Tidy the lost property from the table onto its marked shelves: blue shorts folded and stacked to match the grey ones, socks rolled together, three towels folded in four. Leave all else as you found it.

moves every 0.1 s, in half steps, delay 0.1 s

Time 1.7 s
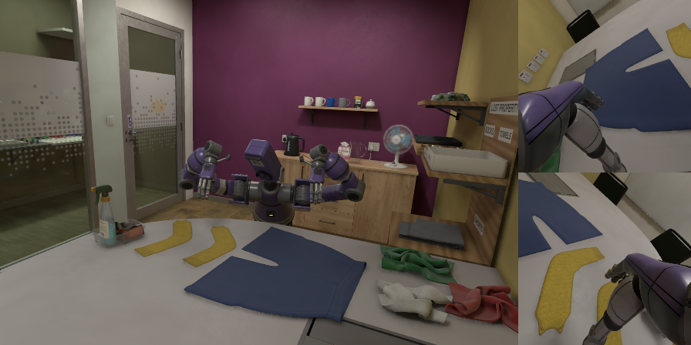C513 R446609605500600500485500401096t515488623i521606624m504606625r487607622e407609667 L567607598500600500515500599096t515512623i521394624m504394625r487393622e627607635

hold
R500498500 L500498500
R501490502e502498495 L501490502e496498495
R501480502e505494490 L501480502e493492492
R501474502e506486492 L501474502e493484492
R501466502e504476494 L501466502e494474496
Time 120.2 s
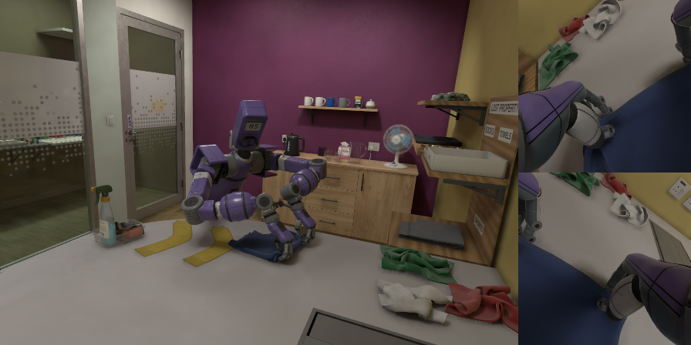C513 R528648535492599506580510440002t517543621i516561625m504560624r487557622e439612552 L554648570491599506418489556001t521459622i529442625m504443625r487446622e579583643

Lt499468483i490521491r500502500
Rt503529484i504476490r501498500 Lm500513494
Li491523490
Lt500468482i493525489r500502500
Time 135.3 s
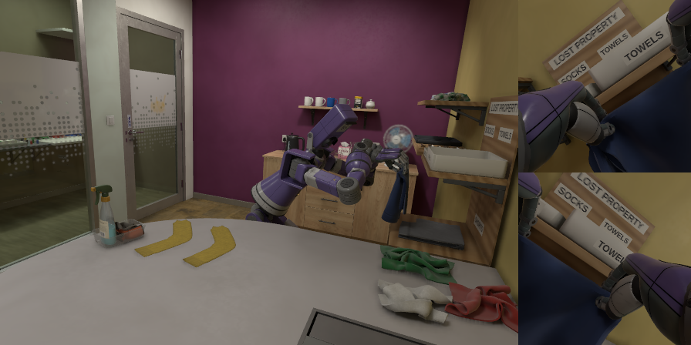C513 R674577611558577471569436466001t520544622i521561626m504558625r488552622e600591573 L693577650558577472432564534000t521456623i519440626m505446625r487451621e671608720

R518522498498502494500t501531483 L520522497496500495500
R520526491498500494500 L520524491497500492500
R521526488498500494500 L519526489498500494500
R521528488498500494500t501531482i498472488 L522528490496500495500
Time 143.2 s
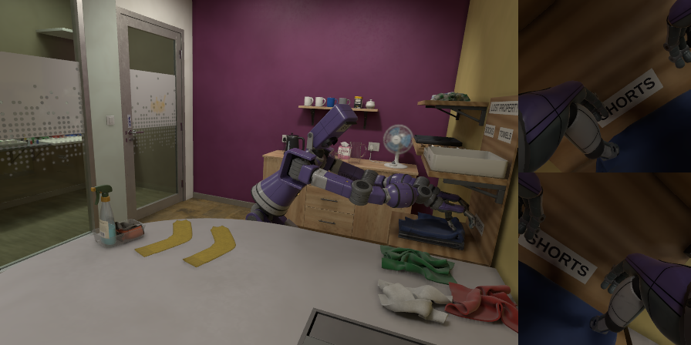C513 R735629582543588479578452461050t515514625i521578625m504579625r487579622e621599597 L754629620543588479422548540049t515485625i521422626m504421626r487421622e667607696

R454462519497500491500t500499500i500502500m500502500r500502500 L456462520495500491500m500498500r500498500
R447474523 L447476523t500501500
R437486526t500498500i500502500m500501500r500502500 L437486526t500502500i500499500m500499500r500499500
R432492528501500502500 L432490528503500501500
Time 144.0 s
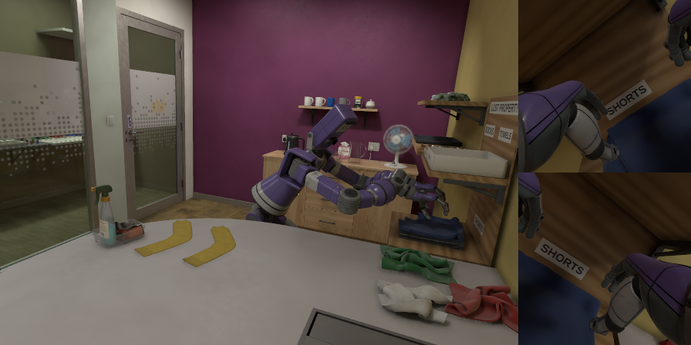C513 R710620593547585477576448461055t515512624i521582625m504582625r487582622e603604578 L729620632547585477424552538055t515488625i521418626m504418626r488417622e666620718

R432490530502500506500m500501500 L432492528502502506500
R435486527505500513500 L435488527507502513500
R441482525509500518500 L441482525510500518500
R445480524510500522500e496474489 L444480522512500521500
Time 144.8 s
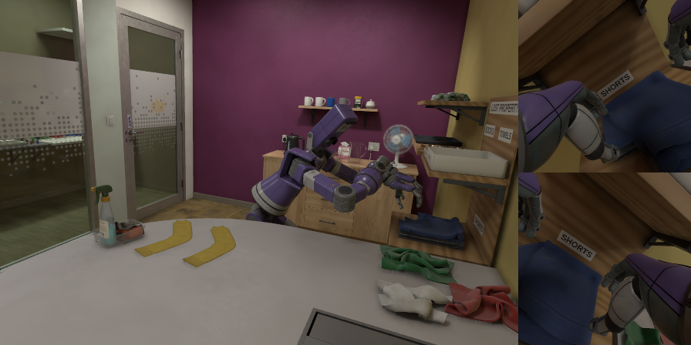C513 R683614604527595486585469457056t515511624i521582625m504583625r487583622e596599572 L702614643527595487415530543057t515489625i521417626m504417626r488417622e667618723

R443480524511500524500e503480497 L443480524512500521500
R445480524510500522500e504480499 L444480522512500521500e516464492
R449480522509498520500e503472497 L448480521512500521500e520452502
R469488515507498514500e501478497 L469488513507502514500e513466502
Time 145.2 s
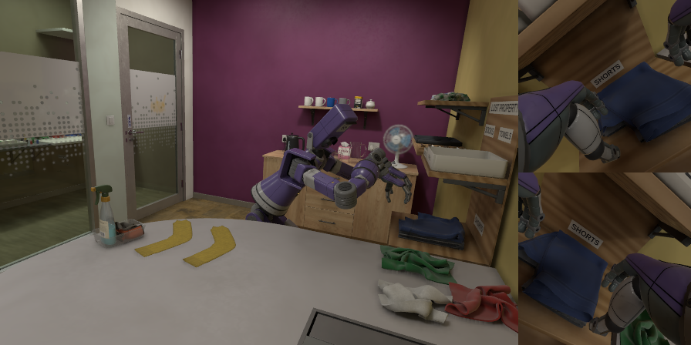C513 R670610610513599494588486455056t515511624i521582625m504583625r487583622e596595571 L689610649513599494411514544057t515489625i521417626m504417626r488417622e669613721

R487494507 L489494504
hold
L500500500
R506502498t500502500i500498500m500497500r500498500 L504500499t500498500i500502500m500503500r500503500
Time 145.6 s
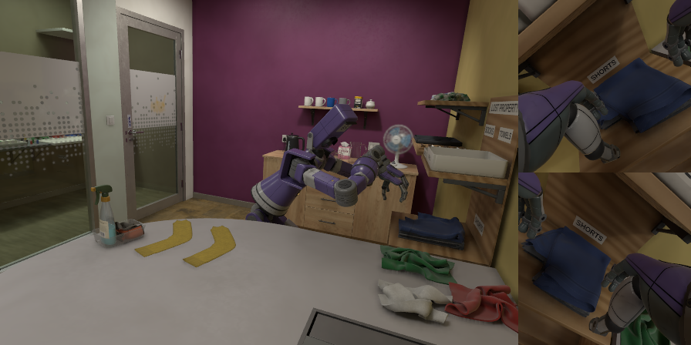C513 R667609611508600496589491456056t515511624i521582625m504583625r487583622e596592570 L686609650508600496411509545057t515489625i521417626m504417626r488417622e671609721

R526508489496500495500t500505500i500497500m500499500 L524508485498498494500t500495500m500502500e504486511
R548516481494500489500t500502500i500498500m500498500 L545516471496500489500t500498500m500502500r500502500e505486515
R560520477493502486500t500504500i500498500m500498500r500496500 L556520467493500487500t500498500i500502500m500501500r500503500e501498508
R562520476493500486500t501513498i499492499m500495499r500494500 L560520466491500486500t500489498i500507499m500505499r500505500
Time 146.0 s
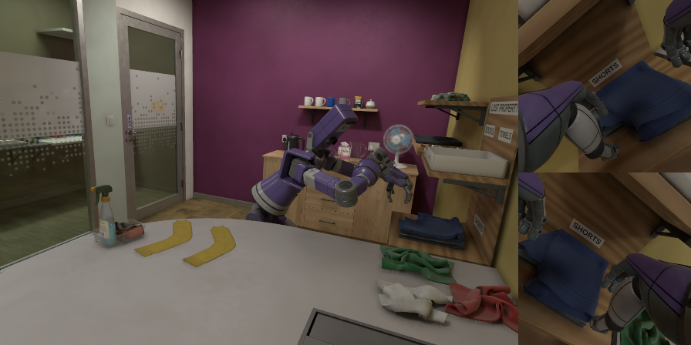C513 R674611608513599493589486456051t515514624i521580625m504581625r487581622e597593571 L693611646513599494412514545052t515486625i521419626m504419626r488419622e672607723

R562518476492500484500t500504500i500495500m500495500r500496500 L560518466490500484500t500499500i500502500m500503500r500502500
R560520477494500483500t500505500i500496500m500497500r500495500 L558520465492500484500t500496500i500505500m500505500r500505500
R560520477494500483500t501515497i500491499m500494499 L556520465492500484500t500499500i500504500m500505500r500504500
R562522476492500484500t499503500i500496500m500496500r500495500 L558522467492500484500t500496500i500503500m500501500r500506500
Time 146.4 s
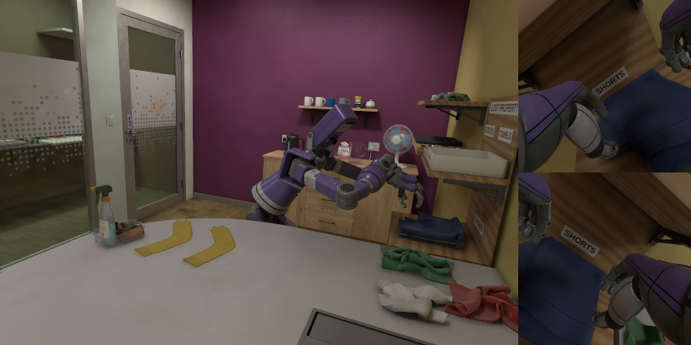C513 R687615603523597488586474457038t516522624i521574625m504576625r487575622e599597573 L706615638523597489414526543042t515481624i521424626m504424625r488424622e671609722

R560520479493500486500i500497500m500496500r500496500e512510511 L558520467493500486500t501483496i500509498m500504498r500504500
R560520477493500486500t499498501m500500501r500495500e513508512 L558522467493500486500t500497500i500505500m500505500r500504500
R554524479496500489500t501513497i500493499m500497499r500496500e514512514 L553524471493500487500t500498500i500504500m500504500r500504500
R550530480497500491500t500502500i500497500m500496500r500495500 L550530474495500491500t499502502i500502501m500503501r500506500
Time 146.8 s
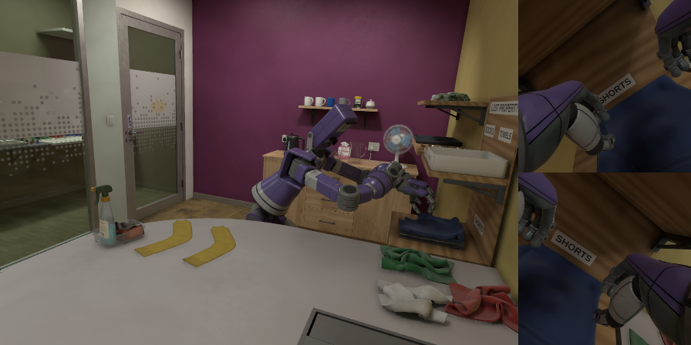C513 R700619598533593484583464458029t515526624i521569625m504572625r487569622e601599575 L718619631533593484417536542026t516472623i521432625m504429625r488430622e670612719

R548532481t500500501i500497500m500495500 L548534479498500494500i500504500m500504500
R548530481496500495500t499498502i500498501m500496501r500495500 L548532479498500494500t500498500i500504500m500504500r500506500
R548530481496500495500t500501501m500496500r500496500 L548532479498498494500t500496500i500505500m500505500e497500480
R546532481498502494500t500503500i500496500m500495500r500494500 L548532481498498494500t500495500i500504500m500504500r500505500
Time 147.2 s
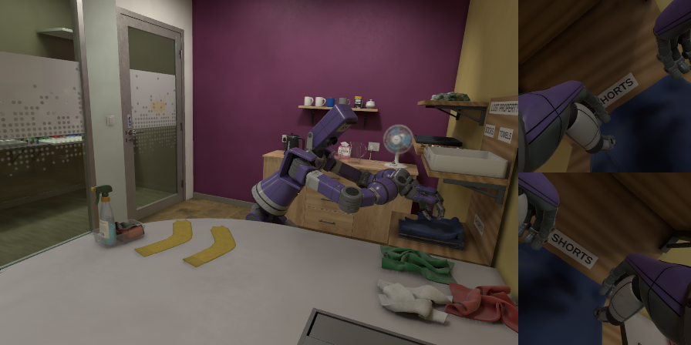C513 R711625593536591482582460460020t515530624i521565625m504567625r487564622e605602579 L729625626536592482418540541022t515472624i521436625m504433625r488436622e669613715

R548532481498502494500t500504500i500495500m500495500 L548532479498500494500i500505500m500505500r500504500
R546530481498502494500t500504500i500495500m500495500 L546532480498500494500t500496500m500505500
R537518485i500499500m500499500 L536520483t500497500m500505500
R528508488t501511497i500494498m500496499 L528510488499498496500t501492498i500504499m500501499
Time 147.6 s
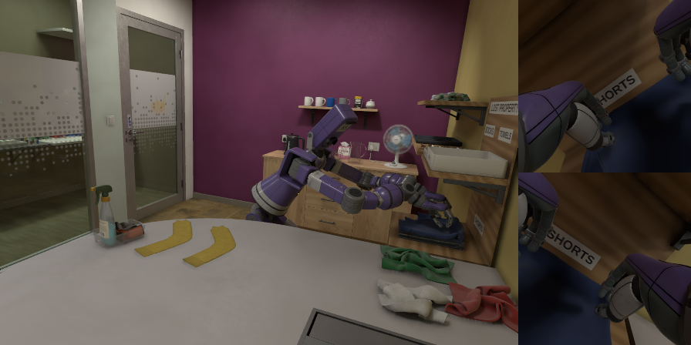C513 R721632589539590481581457460010t515534624i521559625m504561625r487559622e609605584 L739632622538590481420543541012t515467624i521441625m504439625r488441622e668613710

R526504489497500499500t500502499i500498499m500499499 L526504489t500499500i500501500m500501500
R524504489t501507498i500495499m500497499e516490516 L524504489t500495499i500503499m500501500
R525504491499500496500t499495501i500502501m500500501e518492515 L524504489499500496500t499502501i500498501m500501501
R524504489 L524506489
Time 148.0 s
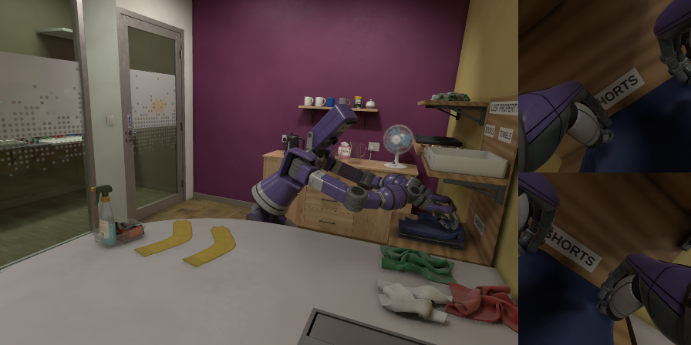C513 R726633586540590480580456460001t516541623i521555624m504558624r487559622e613604588 L744633620540590480420544540005t515462624i521444625m504441625r488441622e668611705

R523508492t499495502i500503501 L524508489
R521508493 L520510491
R521512493497502499500 L518512491499498498500
R520512491 L518512491
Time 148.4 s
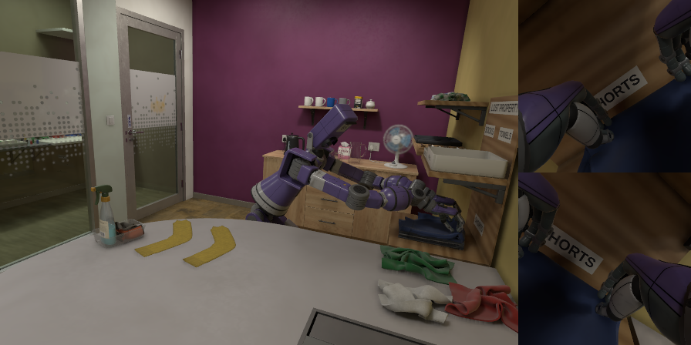C513 R731635585541589480580454461008t515535625i521558625m504559626r487559622e616603592 L749635618540589480420545540008t515464624i521441626m504441626r488441622e667609700

R519512493499502498500 L518510491499500496500
R518510491499502498500 L518510491
R517514494 L518514491
R517516494 L514518493
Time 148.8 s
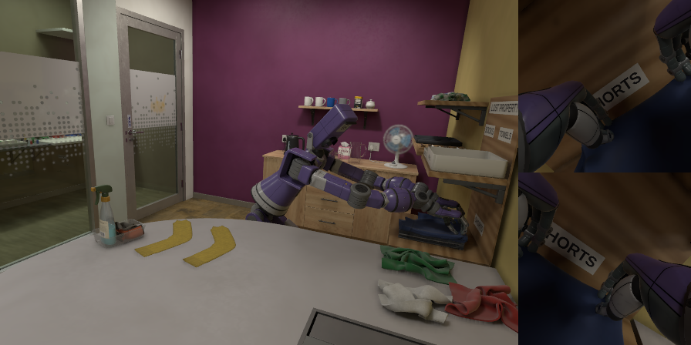C513 R735637583542588480579453461008t515535625i521558625m504559626r487559622e620603597 L753637616542588479421547540008t515464624i521441626m504441626r488441622e666608695

R515518495 L513518493
R513518495 L515516495
R509518495t501499499 L509514497500498500500t500501500
R504518494 L506516498
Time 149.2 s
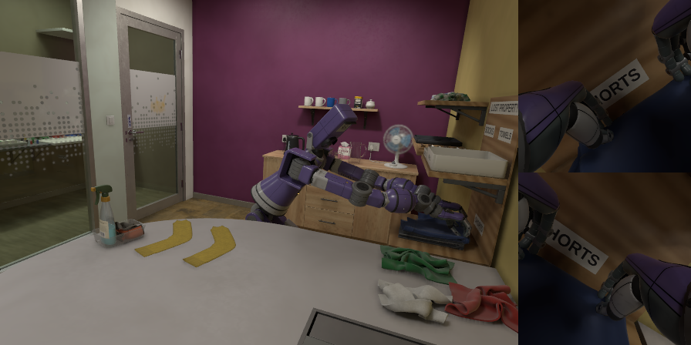C513 R738640582542588480579453461006t514537624i521558625m504559626r487559622e623602602 L756640615542588478422547540007t515463624i521441626m504441626r488441622e664605689

R503518497 L506516500
R503518497t500496501 L504514499t500504501
Rt500495502m500499500r500498500 Lt500505502
R501516497t500499501i500497499m500498499r500494500 Lt499507502
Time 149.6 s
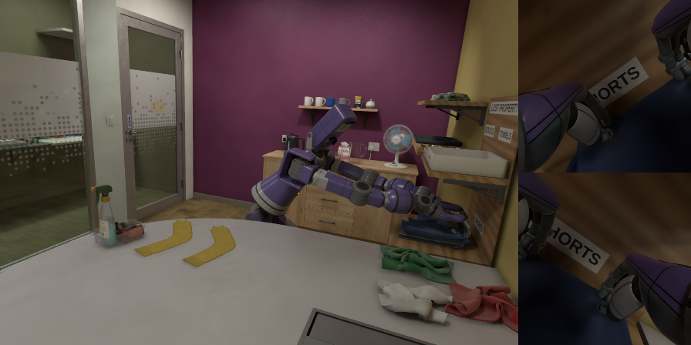C513 R738641582543588480579453461004t515539622i521558625m504559626r487559622e624602604 L756641614542588478421547540004t515461623i521441626m504441626r488441622e663604687

Rt501504499i500495498m500497498
Rr500495499 Lt499508502
Rt500501500 L503512501t499509502
Rt500499501i500499500m500499500 Lt500510502
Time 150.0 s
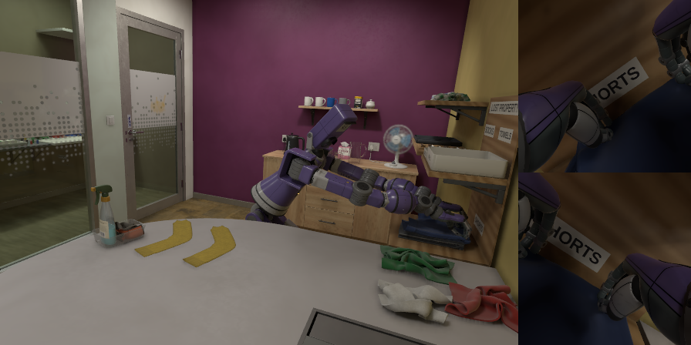C513 R738641582543588480579453461000t516543621i521554624m504556624r487555622e624602604 L756641614542588478422547540005t515461624i521441626m504441626r488441622e663604687

R501508497 L503510501
R499494498498502501500t500498501 L501496502500498500500t500511503
R497478499497502499500t500497501m500500501r500497500 L497478503499498498500
R496464499497502497500t500496501 L495466504
R494456502i500500501 L492458503499498498500t499506501
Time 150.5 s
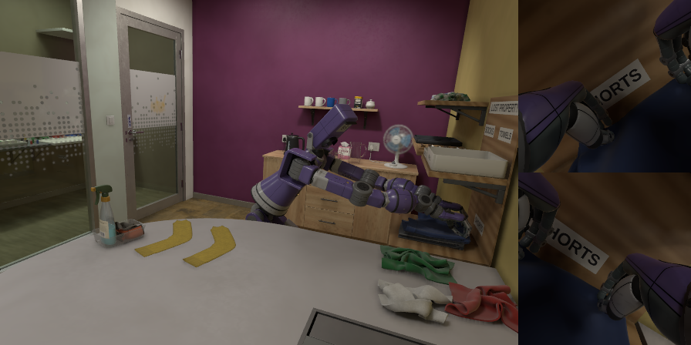C513 R738639581543588479579452461000t516542622i521554624m504555624r487553622e623602602 L756639614543588478422548540011t515467625i521441626m504441626r488441622e665605689

R492456503499500496500t500497501i500501501 L494456502499500496500t500498499
R491458503t499494502i500506501m500505501r501508499e489484476 L492458501t500495499m500499500r500499500e512492521
R471470508501502502500e477492459 L468472507503498501500t500495499i500499500r500498500e513504536
R445486517503502508500r500507500e461504444 L440486511505498507500t500497499
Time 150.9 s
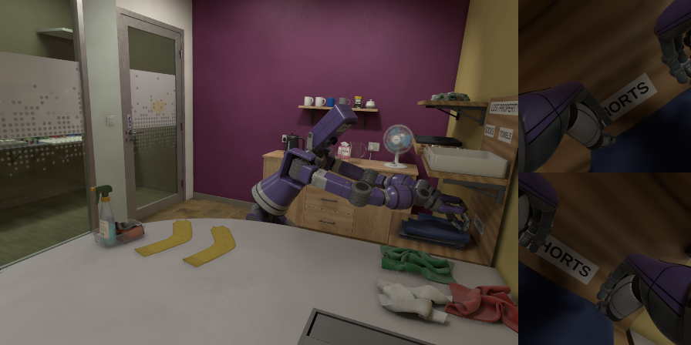C513 R737630582545587478578450462003t515537623i521556625m504556625r487553622e621600597 L755630615544587477423550539013t515470626i521441626m504441626r488441622e667604694

R428498525507500513500t500497500i500503500m500502500r500505500 L421496511506500511500t500500499i500497500m500498500r500498500
R427496528507500513500i500501500r500502500 L420494509506500511500t500499499i500499500m500499500r500499500
R427496528505502513500t500497500i500503500m500503500r500503500 L419496510508498510500t500502500i500497500m500497500r500497500
R427498528503504514500t500498500i500502500m500502500 L420498509508498510500t500501500i500499500m500498500r500499500
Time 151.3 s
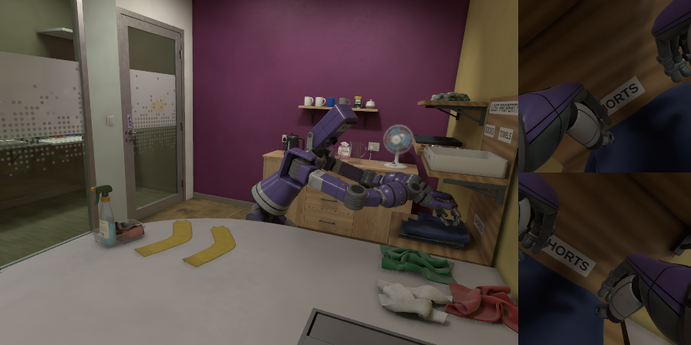C513 R723628586540590482581456460013t515533624i521561625m504561626r488561621e611602585 L740628618539590480420544541013t515467624i521439626m504439626r488439622e669609705

R429498527503504514500t500497500i500503500m500503500r500503500e470496470 L420496509508496510500t500504500i500497500m500496500r500497500
R430498529503504514500e474492475 L420496509508494512500t500501500i500499500m500499500r500499500
R430498529501506515500t500497500i500503500m500503500r500503500 L420496507510494511500t500504500i500496500m500497500r500497500
R430498529501508515500i500502500 L420496507512494509500t500501500i500499500m500499500r500499500e499500498
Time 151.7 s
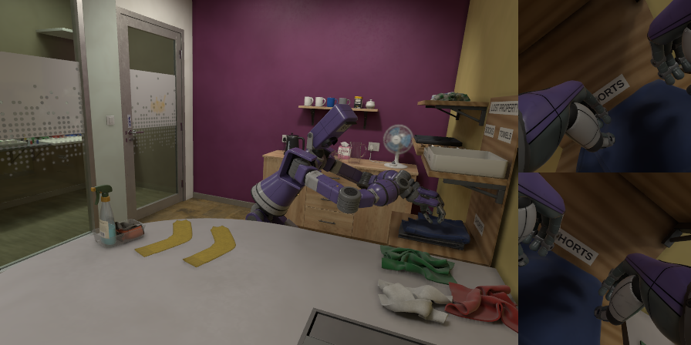C513 R707627591534593487584464460019t515530624i521564625m504564626r488564621e601602576 L723627621531593481417536543018t515470624i521437626m504436626r488436622e668613711

R430500529501508515500t500497500i500503500m500503500r500503500 L420498507512492511500t500504500i500496500m500497500r500496500
R432500528500508517500 L422500506514490510500
R447514523499510522500 L439512507515490512500m500498500
R465528521500510523500 L458528506518490515500
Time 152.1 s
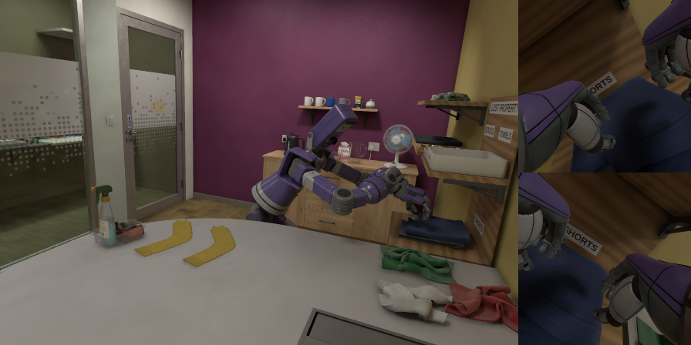C513 R691626596527596493587472460025t514527624i521567625m504567626r488567621e593603571 L707626624523596483416528546024t515473625i521433626m504434626r488433622e668615714

R474538518500510525500e521496512 L468536505521490516500
R477538514499510526500 L472536506521490516500
R485534512497512520500 L479534501517488511500
R496534508 L490532497514488504500
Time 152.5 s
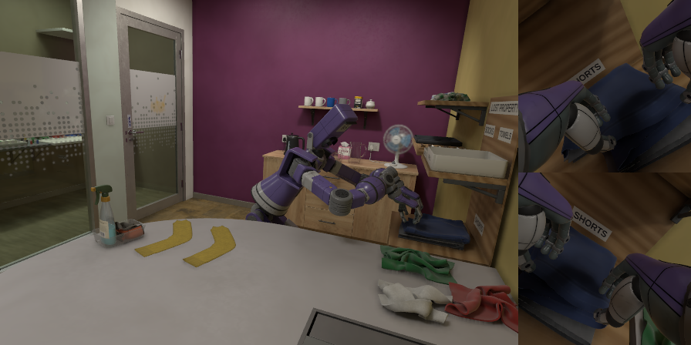C513 R684632600515599499590486459026t514526624i521567625m504568626r488568621e592603570 L699632627510599490413514548026t515474624i521432626m504433626r488432622e667618714

R502534506491510510500 L496530495513490500500
R502534506491508510500 L498530494513490500500
R502534506491508510500 L498530494
R505528507491508510500 L498524494512492498500
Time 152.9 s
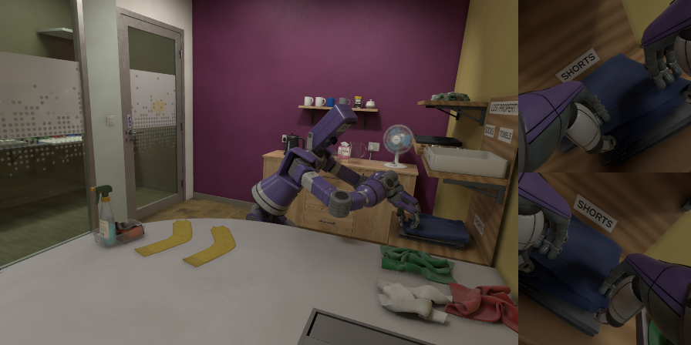C513 R683638600511599501591491458026t514526624i521567625m504567626r488568621e591605571 L698639628506599491413509548026t515474624i521432626m504433626r488432622e666620714

R504502505 L498500494512492498500e506484475
R504472505 L497468492
R502452506 L498450494
R502452506 L496450495
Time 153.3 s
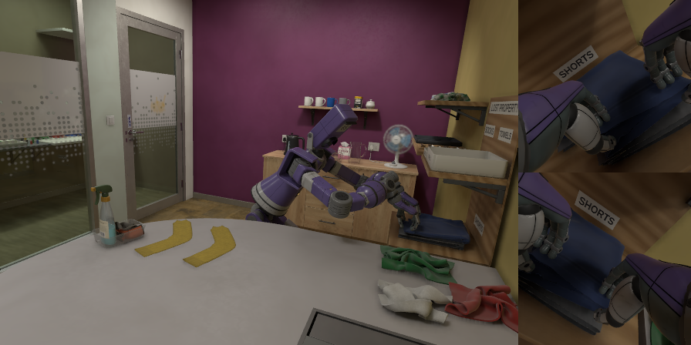C513 R683638600509600502591493459026t514526624i521567625m504567626r488568621e592605571 L698638628504600492412508548026t515474624i521432626m504433625r488432622e666619714

R504468505 L496466495
R504490505e525482510 L495488493
L497498492
hold
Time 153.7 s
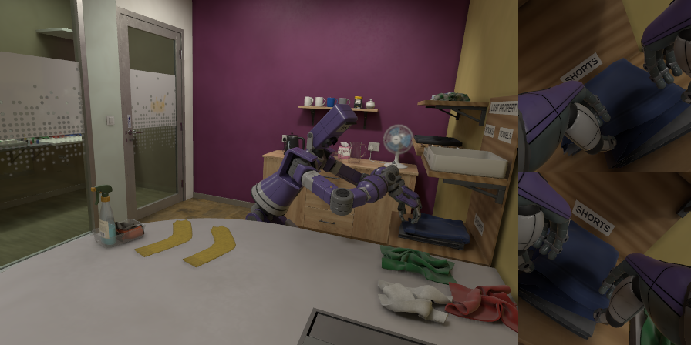C513 R683631600509600502591492459026t514526624i521567625m504567626r488568621e593602570 L698631628504600492412507548026t515474624i521432626m504433625r488432622e668616712

R502502506t501498500i500502500m500502500r500502500 L497498497t500501500i500499500m500498500r500499500
R491484512t501497500i500503500m500503500r500503500 L489480512t500503500i500497500m500497500r500497500
R480464516t500498500i500502500m500502500r500502500 L482460532t500501500i500499500m500499500r500499500
R472450518t500495500i500505500m500505500r500505500 L476448545t500505500i500495500m500495500r500495500
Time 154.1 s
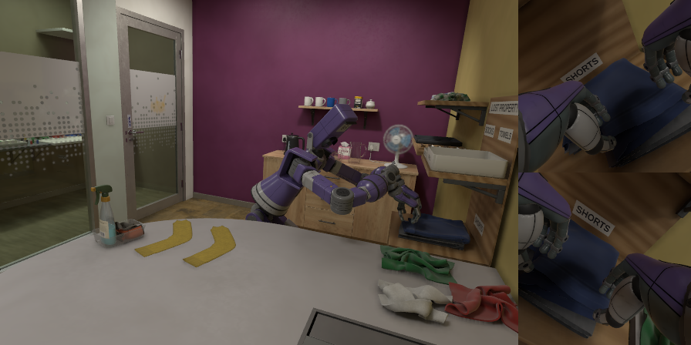C513 R682629601509600502591493459029t515525624i521569625m504569626r488569621e593601570 L698630629504600493412507547028t515475624i521431626m504431626r488431622e668616713

R472450516t500498500i500502500m500502500r500502500 L477448548t500502500i500499500m500499500r500499500
R471450514494504502500t500494500i500506500m500506500r500506500 L479448550505496496500t500507500i500494500m500494500r500494500
R471448514t500498500i500501500m500501500r500502500 L480446552t500501500i500499500m500499500r500500499e516464533
R469448515498502501500t500493500i500506500m500506500r500507500 L480448552t500506500i500494500m500494500r500494500e520448544
